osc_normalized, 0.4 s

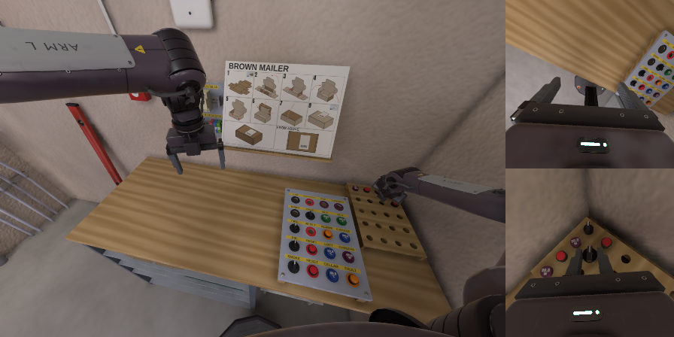R 495 -707 118, 29 -65 -71, -92 -40 0, 27. L 513 65 401, 0 0 -100, 0 -100 0, 110. Base. Camera 137 -18 734, 71 -13 -69, -18 -98 0

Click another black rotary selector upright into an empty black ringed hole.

[0.100, 0.532, 0.109, -0.008, 0.003, 0.255, 0.99, 0.002, 0.001, -0.001, 0.000, 0.000, 0.000, -1.00, 0.000, 0.000, 0.000]
